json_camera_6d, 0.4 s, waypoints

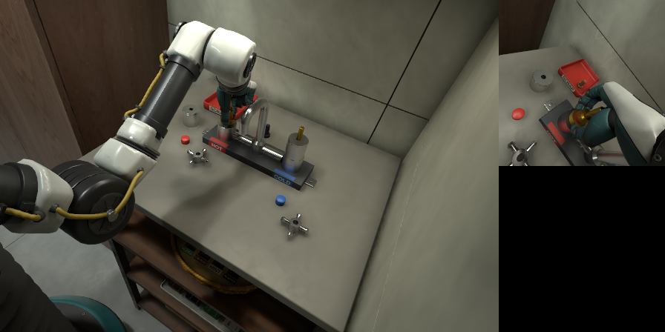R -51 -117 713, -11 71 70, 14 -68 72, 25, tips 16 26 124, 24 67 125, 6 66 125, -10 40 59, -21 40 54. Base. Camera 500, 11 -71 -70
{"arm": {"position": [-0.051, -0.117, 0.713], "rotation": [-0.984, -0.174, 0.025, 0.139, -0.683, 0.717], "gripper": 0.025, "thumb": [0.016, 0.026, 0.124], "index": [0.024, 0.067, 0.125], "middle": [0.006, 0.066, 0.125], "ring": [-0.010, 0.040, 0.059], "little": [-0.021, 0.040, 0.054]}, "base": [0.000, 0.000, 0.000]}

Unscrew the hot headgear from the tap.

{"arm": {"position": [-0.049, -0.118, 0.713], "rotation": [-0.799, 0.352, -0.488, -0.591, -0.611, 0.527], "gripper": 0.011, "thumb": [0.016, 0.046, 0.118], "index": [0.022, 0.057, 0.122], "middle": [0.006, 0.057, 0.121], "ring": [-0.010, 0.041, 0.057], "little": [-0.021, 0.041, 0.053]}, "base": [0.000, 0.000, 0.000]}
